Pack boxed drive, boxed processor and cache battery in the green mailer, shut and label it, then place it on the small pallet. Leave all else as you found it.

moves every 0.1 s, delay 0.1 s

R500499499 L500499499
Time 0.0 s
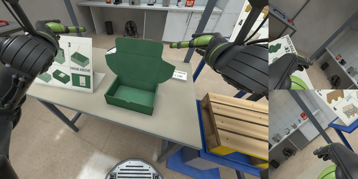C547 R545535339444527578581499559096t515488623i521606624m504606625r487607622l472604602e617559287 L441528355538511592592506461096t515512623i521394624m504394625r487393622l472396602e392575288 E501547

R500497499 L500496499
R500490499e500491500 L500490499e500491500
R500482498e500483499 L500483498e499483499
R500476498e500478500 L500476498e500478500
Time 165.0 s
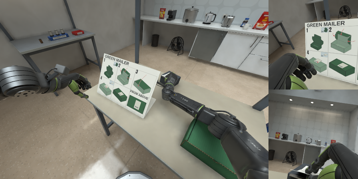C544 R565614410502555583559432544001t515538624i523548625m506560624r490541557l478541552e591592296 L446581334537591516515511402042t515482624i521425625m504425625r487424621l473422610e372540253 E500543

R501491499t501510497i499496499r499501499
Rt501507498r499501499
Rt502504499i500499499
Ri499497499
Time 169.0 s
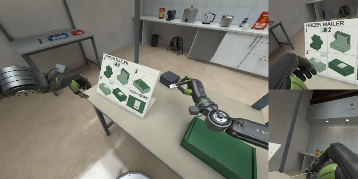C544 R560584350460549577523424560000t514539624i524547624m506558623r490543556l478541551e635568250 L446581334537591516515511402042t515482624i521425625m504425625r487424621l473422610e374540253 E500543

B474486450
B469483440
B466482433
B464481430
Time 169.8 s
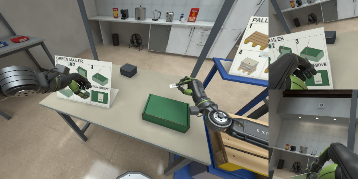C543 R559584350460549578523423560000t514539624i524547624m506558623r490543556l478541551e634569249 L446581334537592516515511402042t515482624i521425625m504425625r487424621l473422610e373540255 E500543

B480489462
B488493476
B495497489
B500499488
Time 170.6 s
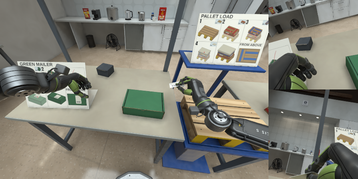C543 R560584350460549578523423560000t514539624i524547624m506558623r490543556l478541551e634568250 L446581334537591516515511402042t515482624i521425625m504425625r487424621l473422610e373540256 E500543

B502498460
B501499478
hold
hold
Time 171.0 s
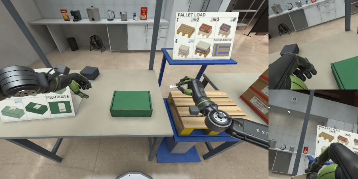C544 R559584350460549578523423560000t514539624i524547624m506558623r490543556l478541551e633568253 L446581334537592516515511402042t515482624i521425625m504425625r487424621l473422610e372540253 E500543

hold
hold
hold
R479503501499499504500 L511505509499510502500
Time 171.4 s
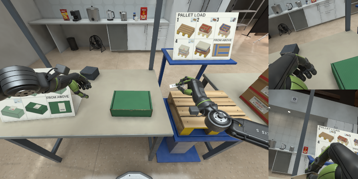C543 R559584350460549578523423560000t514539624i524547624m506558623r490543556l478541551e633569253 L446581334537592516515511402042t515482624i521425625m504425625r487424621l473422610e372540253 E500543

R457507502498497508500 L521512519497520503500
R448510503498497509500 L525515523496523504500
R449510504498497508500e474533535 L525515523497523504500
R449509502498497508500e471530534 L525514522497523503500
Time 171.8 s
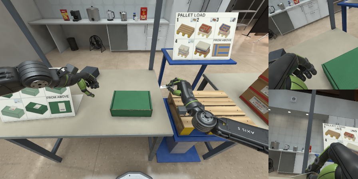C543 R541587351452546574529428563000t514539624i524547624m506558623r490543556l478541551e624583267 L454586342535594501486506401042t515482624i521425625m504425625r487424621l473422610e379534268 E500543

R449507501499497509500e468531531 L525513521497524503500
R450508501499496509500e464530527 L526513521498524504500
R450509501498496509500e462528524 L526514522498523504500
R450508501498497509500e460526522 L526514522497523503500
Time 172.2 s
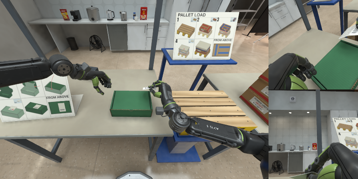C544 R519591352442541570535434567000t514539624i524547624m506558623r490543556l478541551e609596279 L465593351526595485452500412042t515482624i521425625m504425625r487424621l473422610e390536285 E500543

R453508501498497508500e461523518 L527514521497523503500
R471504499499498505500 L527513521498523504500
R491501498 L525512519499522504500
L516507510499514502500
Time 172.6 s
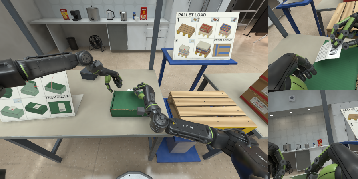C544 R503594352436537568539439570000t514539624i524547624m506558623r490543556l478541551e598602284 L476599360514595473425492434042t515482624i521425625m504425625r487424621l473422610e408544301 E500543

hold
hold
L499498499
R500501499
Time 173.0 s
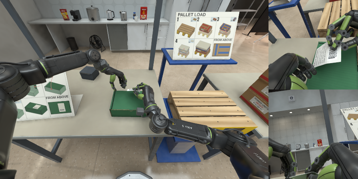C544 R503594352436537568539439570000t514539624i524547624m506558623r490543556l478541551e597602284 L478601362510595471420491441042t515482624i521425625m504425625r487424621l473422610e410545302 E500543

R503512498502500501500t503506498m500499500r500500501
R505523495502501502500t503506499m500500501r500499501l500500501
R503525493499501501500t503505499i500499500r500499502e501509490
R501521492494500501500l501499502 L503500498
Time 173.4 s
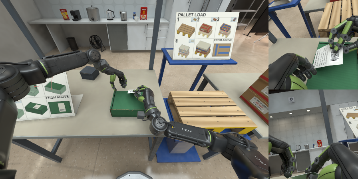C544 R504601351436535569540439569000t514539624i524547624m506558624r490542557l478541552e598606280 L478601362510595471420491441042t515482624i521425625m504425625r487424621l473422610e410545302 E500543

R501518493489500501500r500500502 L518505496
R500516493486501500500t503504499m500500499 L534511493e518502509
R501514496484501500500r500499501l500500501 L539516493e522502510
R501511498485500500500i499498499 L535518494e522505510
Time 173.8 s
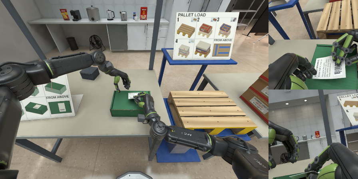C544 R504610348436546562541452578000t515540624i524548625m506559624r490542559l479540554e598606279 L488604361510595471420491441042t515482624i521425625m504425625r487424621l473422610e416546306 E500543

R501506499491500500500 L525519496e516510507
L515519496e510509504
R499499499499500499500 L506518497
Rt502505499m500501501r500500501 L501517498
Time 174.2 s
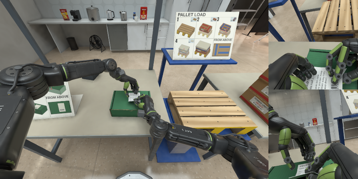C544 R504613348436553556541461583000t515539624i524547625m506559623r490541560l478540554e598605280 L498613359510595471420491441042t515482624i521425625m504425625r487424621l473422610e421549308 E500543

L499510499
R500499500
L498506498r499497502
Lr499496502
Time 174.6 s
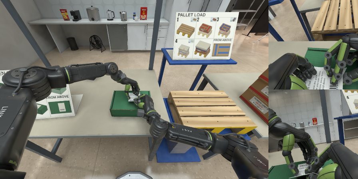C543 R504612348436553556540462583000t515539625i524547625m506560624r490541561l478540554e598605281 L498615360511596473420492440042t515482624i521425625m504425625r488427620l473422610e421550309 E500543

hold
Lr499495502
Lr499494503
R500500501
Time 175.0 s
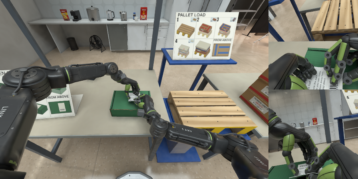C543 R504612348436553556540462583000t515539625i524547625m506560624r490541561l478540554e598605281 L498615360511596473420493440042t515482624i521425625m504426625r488427620l473422610e421550309 E500543

Lr498493503
Lr498492502
hold
Lr498491502
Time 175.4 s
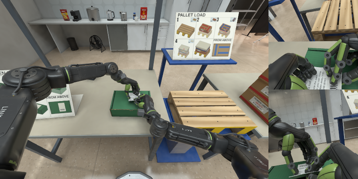C543 R504613349436553556540462583000t515539625i524547625m506560624r490541561l478540554e598605281 L498615361511596473420493440042t515482624i521425625m504425625r488427621l473422610e421550309 E500543

Rt501503499 L498502497r498491502
R500499501t501500500i500501500 L498494497r498490502
R501498502t500498500i500502501m500502500 L497491494r498491502
Rt500496500i501505501m500505500 L495493488r500497500
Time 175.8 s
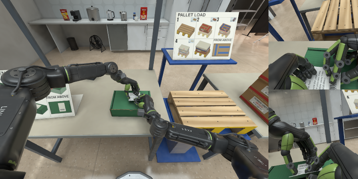C544 R504612349436553556540462583002t514537625i523547625m506560624r490541561l478540554e598605281 L498613359510595472420491441042t515482624i521425625m504425625r486418623l473422610e420549308 E500543

R500498500t501491499i500515501m500510500r500500501l500500501 L494500487r501505499
R500498500t500491499i501517501m500506501r500500502l501499502 L497510491r501506499
Rt501492500i499509499m500500501l501499504 L499512496r501505499
R501499500t501495500i500506500m500496501r500500502l501499503
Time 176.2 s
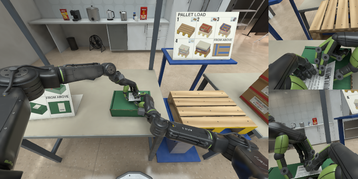C544 R505612349436553556540461583021t515529624i524561626m506568625r490541562l479540556e598604281 L497615356511595472420492440042t515482624i521425625m504425625r487423621l473422610e417549307 E500543

R501500499r500500502l500500502 L499507497
R500500497i500502500r500500502l500500502
R499500495t500501500
R499500494r500499501
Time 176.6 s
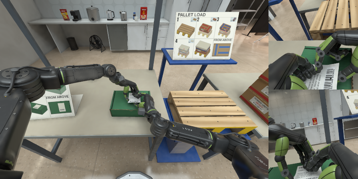C544 R505612349437553556541461583023t515526624i524564626m506564626r490541565l479539559e598605281 L497615356511596473420493440042t515482624i521425625m504425625r488425620l473422610e417549307 E500543

R500499493t500501500r500499501 Lt499499500r499499502
R500498492
R500497492
R499498493t501499501 Lr498497502
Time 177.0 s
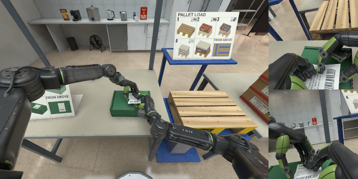C544 R505613347437553556541461583020t514529624i523564625m506564626r490540566l479539560e598605280 L497615356511596473420493440042t515482624i521425625m504425625r488427621l473422610e417549307 E500543

R499498493
R500499493t500501500e503498500 Lr498496502
R500499494 Lr498495502
R499499494
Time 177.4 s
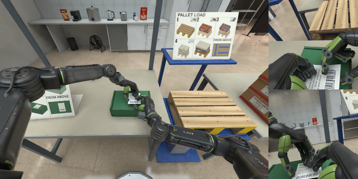C543 R505612345437553556541461583021t515529625i523564625m506564626r490540566l479539560e599605280 L497615356511596473420493440041t515481624i521425625m504425625r488427621l473422610e417550307 E500543

R499500492 Lr498494502
R499499491
R500499493 Lr498493502
hold
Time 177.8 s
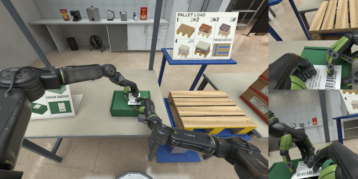C543 R505612341436553556541462583020t515529624i523564625m506564626r490540566l479539560e599606278 L497615356511596473420493440041t515481624i521425625m504425625r488427621l473422610e417550307 E500543

Lr498492502
hold
Lr498491502
R509495495500500501500t500489500i500511500m500511500
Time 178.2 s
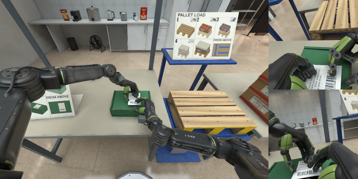C543 R505612341436553556540461583020t515529624i523564625m506564626r490540566l479539560e599606278 L497615356511596473420493440041t515481624i521425625m504425625r488426621l473422610e417550307 E500543

R526486487499500502500 Lr498491502
R536482488494502505500e534477486 L499502498r497490502
R535482498488504511500 L500494497
R529485508484504515500 L501491490r498491502e498488498
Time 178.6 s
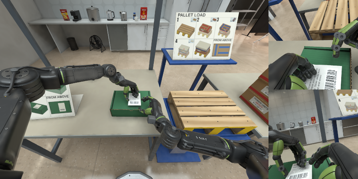C543 R516607337434553554544469584041t515519624i523575625m506575626r490540566l479539560e611598273 L497615356511596473420492440041t515481624i521425625m504425625r487423622l473422610e417549307 E500543

R524488512483505517500 L503494478r500499500
R520489512483505517500 L503501476r502506499
R519490512483505516500 L500510486r502507499
R519492513482505516500 L499511495r501505499
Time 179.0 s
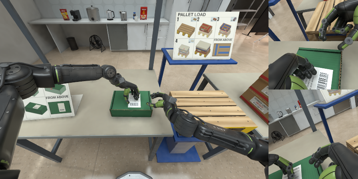C544 R526602342425548545553504584042t515518624i523575625m506575626r490540566l479539560e619589271 L498614348510595472420491441041t515481624i521425625m504425625r487421622l473422610e414545305 E500543

R518495513482505516500 L499507498
R515499511483505517500e509484497 L499502497r500502500
R513503508483505517500 L498493495
R510510505483505516500 L498490488
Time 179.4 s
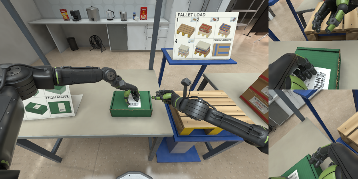C544 R533601347417539539554540574042t515518624i523575625m506575626r490540566l479539560e623583269 L498615347511596472420492441041t515481624i521425625m504425625r488424621l473422610e414545305 E500543

R506517501483505516500 L499493478
R503517499486504512500 L499502476e494492496
R501508499494502506500 L499510486e499497499
R500501499499500501500 L499511495r500499500e501504501
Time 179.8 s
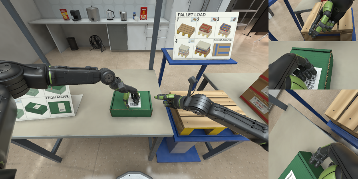C544 R535607348412530536547565559042t515518624i523575625m506575626r490540566l479539560e624583267 L498614340510595472420491441041t515481624i521425625m504425625r488425621l473422610e412542303 E500543

hold
L498500497
L498491497
L499488497r500498501
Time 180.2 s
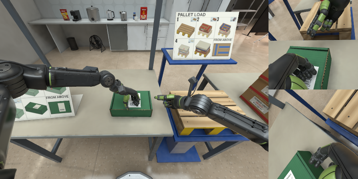C544 R535607348412530536547566559042t515518624i523575625m506575626r490540566l479539560e624583267 L498615339510595472420491441041t515481624i521425625m504425625r488424621l473422610e411541303 E500543

R499499499 Lr500500501
hold
Lr500501500
hold
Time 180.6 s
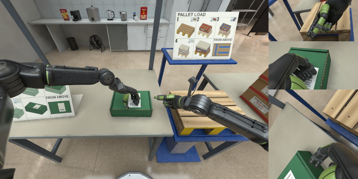C544 R535607348412530536547566559042t515518624i523575625m506575626r490540566l479539560e624583267 L498612339511595471420491441041t515481624i521425625m504425625r488424622l473422610e411541303 E500543

hold
hold
R498499498 L498499498
hold
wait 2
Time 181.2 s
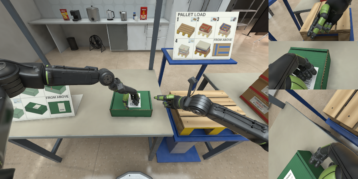C544 R535607348412530536547566559042t515518624i523575625m506575626r490540566l479539560e624583267 L498612339510595471420491441041t515481624i521425625m504425625r488425622l473422610e411541302 E500543

Rt500499500i500502500
Rt500493501i500509501m500505500r500499505l500499501
Rt500482501i499516501m500515501r499502527l501497513
Rt500475500i498524500m499523501r496528551l499509537
Rt500477498i498521498m498524500r497554548l494542546
Rm498516498r498562524l492562527
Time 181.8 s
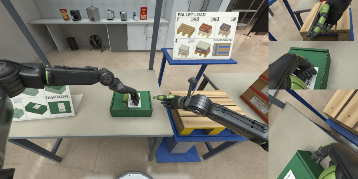C544 R535607348412530536547566559086t515496625i522599626m505595627r488554610l479541589e624583267 L498612339510595471420491441041t515481624i521425625m504425625r488425622l473422610e411541302 E500543

Rr501533505l495549504
Rr501516498l499526493
Rr500507498
Rl500505497
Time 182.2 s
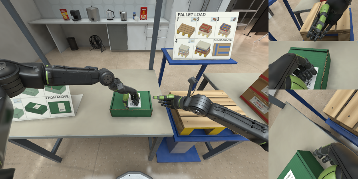C544 R535607348412530536547566559096t515488623i521604625m504606625r488603622l472602604e624583267 L498612339510595471420491441041t515481624i521425625m504425625r488425622l473422610e411541302 E500543

hold
Rt500512501i500493500m500492500r500492500l500495503 L498495499500498499500
Rt500517501i500488500m500487500r500487500l500489505 L493483500497493497500
Rt500515501i500488500m500487500r500487500l500489505 L487473502494488494500
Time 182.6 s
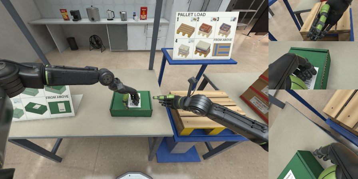C544 R535607348412530536547566559090t515495624i521599626m504601625r487601621l472599605e623583267 L497611338512595471422491439041t515481624i521425625m504425625r488425622l473422610e409540301 E500543

Rt500512500i500488500m500488500r500487500l500491503 L481477504492483492500e478494485
Rt500514500i500487500m500488500r500487500l500487501 L478487504491479490500e476496483
Rt500512500i500488500m500488500r500487500l500488500 L478492504490478490500
Rt500504500i500495500m500489500r500494500l500497500 L478494504490478490500
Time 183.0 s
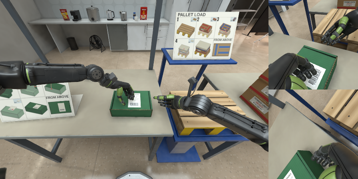C544 R535607348412530536547565559055t515513624i521582625m504585625r487584621l473582610e624583267 L490603340533588466440492420041t515481624i521425625m504425625r488425622l473422610e399538294 E500543

R500499499t500502500i500495500m500495500r500495500l500498500 L478494504490478490500
Rt500498500i500499500m500501500r500497500 L478494503490478490500
Rt501510499i500494500m500499500r500497500 L478495503490478490500
Rt500501500i500499500m500499500 L479495503490479490500
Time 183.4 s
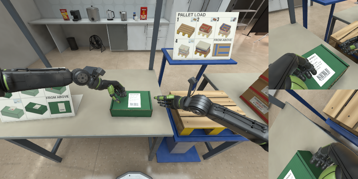C544 R535607348412530536547566559047t515516624i521577625m504579625r487577621l472578609e624583267 L481600342558576469468486406041t515481624i521425625m504425625r488425622l473422610e390538285 E500543

Rt501514498i500493499m500495499 L480495502490479490500
Rt500497500i500501500m500498500 L480497502490478490500e485503482
L481498502490478490500e485507482
L481500502490478490500e487508484
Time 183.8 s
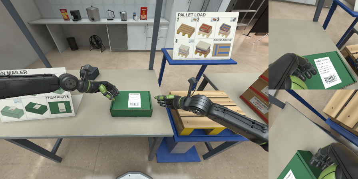C544 R535607348412530536547565559037t516523624i521573625m504575625r487576621l472578609e624583267 L473598344577561482497474403041t515481624i521425625m504425625r488425622l473422610e383539277 E500543

L482502502490479490500e488509485
L484504501490479490500e489512486
L485507501490478490500e490515487
L486509502490477490500
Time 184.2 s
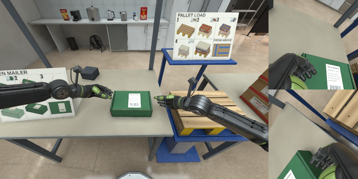C544 R535607348412530536547565559042t515518624i521575625m504575625r487576621l472578609e624583267 L466600346588547501523459412041t515481624i521425625m504425625r488425622l473422610e378545271 E500543

L487512501490478490500
L488515501490478490500
L489516502490478490500
L490515502491480491500
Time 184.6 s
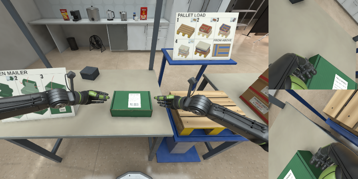C543 R535607348412530536547565559042t515518624i521575625m504575625r487576621l472578609e624583267 L460606348590535525542442430041t515481624i521425625m504425625r488425622l473422610e376554267 E500543

L494508501495487494500
hold
L500499499
hold
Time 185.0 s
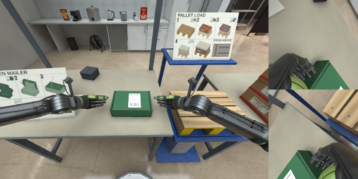C543 R535607348412530536547565559042t515518624i521575625m504575625r487576621l472578609e624583267 L458609349588530537547435441041t515481624i521425625m504425625r488425622l473422610e375556266 E500543

hold
hold
L501499499
R501499499 L502499499
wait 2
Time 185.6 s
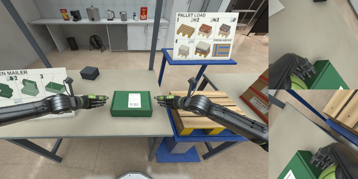C543 R535607348412530536547565559042t515518624i521575625m504575625r487576621l472578609e624583267 L458609349588530537547435441041t515481624i521425625m504425625r488425622l473422610e376557267 E500543

R500501499 L500501499
R496512498 L503512498
R493525497 L507523498e504518506
R491529497 L509527498e505524506
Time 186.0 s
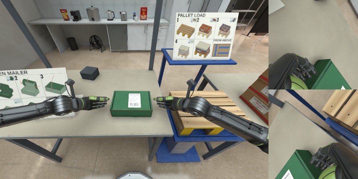C543 R534613348412530536547566559042t515518624i521575625m504575625r487576621l472578609e623586267 L459614349588530537547435441041t515481624i521425625m504425625r488425622l473422610e376560268 E500543

R490526497 L510524498e506526505
R488516497 L511515498e505520504
R487506498 L512506498e505513505
R488501499 L512500499e505508506
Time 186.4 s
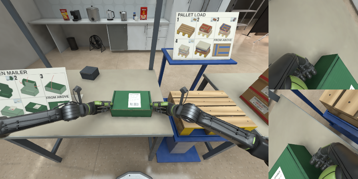C543 R529620347412530536547566559042t515518624i521575625m504575625r487576621l472578609e619592268 L464622348588530537547435441041t515481624i521425625m504425625r488425622l473422610e379569270 E500543

R489500499 L511499499e504507505
R492499499 Le504505504
L508499498
Rm500499502 L507499499
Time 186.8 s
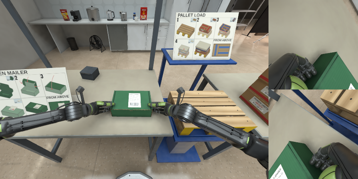C543 R527621348413532537548565559043t515518624i521575625m504576624r487576621l472578609e617594269 L465622349587532538549436441042t515481624i521425625m504423624r488425622l473422610e379570271 E500543

Lm499502501
R494498499 L507498499m499503502
R492491499501499502500m500499502 L508491498e501504500
R491483499503499502500m500498502 L509483498502502498500e499505497
R491472498506498502500m500494501 L509473497506502498500m501507500e498505494
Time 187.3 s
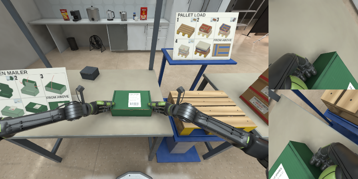C544 R527618347413531538549564559047t515518624i521576625m504583627r487576621l472578609e617593270 L466619348587532538550436441045t515481624i521424625m503417627r488424622l473422610e379571270 E500543

R493464496509498502500m500490500 L509465495510502498500m501511499e497506491
R493461494511498503500m500488499 L508461494511502497500m501513498e497507490
R493463495511498503500t499500500m501486498 L508463495510502497500i500501500m501515498e498507492
R493476496t499507500i500496500m501493498l500497500 L508476496507502497500m501516497e500506496
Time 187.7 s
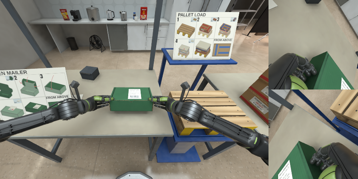C543 R527604346413526542549555567048t516518624i521577625m503584627r487576621l472578609e619590269 L466605347586527542550445433045t515481624i521424625m503417627r488424622l473422610e377573265 E500543

R493489498503498503500m501495498 Lm501517497
Rt499506499 Lm501518496
Ri500495499r500499500
Rr500499500 Lt500499500m501518496
